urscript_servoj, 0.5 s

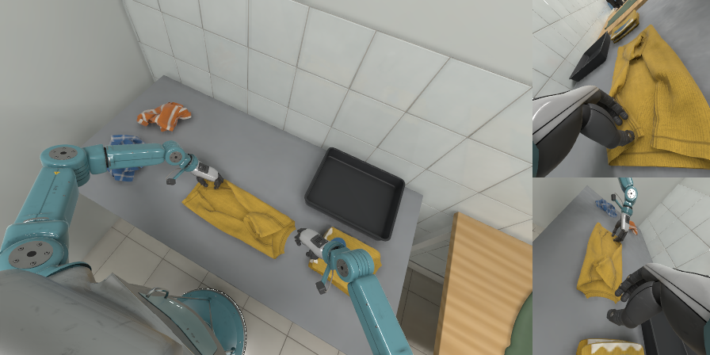R joints 78 48 -81 101 90 -52 -23, 493 -142 913, 0 0 -100, 34 94 0, 27, tips 16 25 124, 21 68 126, 4 68 125. L joints 65 59 -83 86 101 -38 -44, 503 292 800, 0 1 -100, -56 83 1, 22, tips 15 -28 125, 21 -66 126, 4 -65 126. Torso joints 301. Base. Camera 249 -99 1692, 42 23 -88, 60 -80 7
servoj([1.3673, 0.8419, -1.4206, 1.7588, 1.5720, -0.9029, -0.4070]) # right
rq_move(182) # right
set_thumb([0.016, 0.025, 0.124]) # right
set_index([0.021, 0.068, 0.126]) # right
set_middle([0.004, 0.068, 0.125]) # right
servoj([1.1346, 1.0311, -1.4464, 1.5003, 1.7560, -0.6567, -0.7596]) # left
rq_move(196) # left
set_thumb([0.015, -0.028, 0.125]) # left
set_index([0.021, -0.066, 0.126]) # left
set_middle([0.004, -0.065, 0.126]) # left
set_torso([0.301])
set_base([0.000, 0.000, 0.0000])

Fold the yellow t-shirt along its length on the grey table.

rq_move(181) # right
set_thumb([0.015, 0.025, 0.124]) # right
servoj([1.1261, 1.0451, -1.4411, 1.5059, 1.7658, -0.6567, -0.7744]) # left
rq_move(247) # left
set_thumb([0.015, -0.037, 0.124]) # left
set_index([0.021, -0.054, 0.126]) # left
set_middle([0.004, -0.054, 0.125]) # left
set_base([0.000, 0.000, 0.0001])
